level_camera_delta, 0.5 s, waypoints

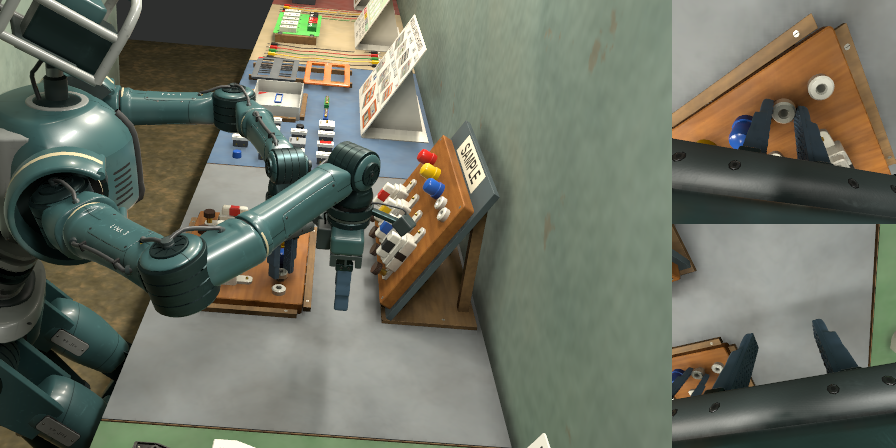R 61 647 1022, 0 100 0, -2 0 -100, 60. L -41 749 1242, 0 100 0, -72 0 -69, 24. Base. Camera 1595, 4 46 89, 100 -8 0

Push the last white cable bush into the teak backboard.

R500500500 L500516500500500500476 B500500500
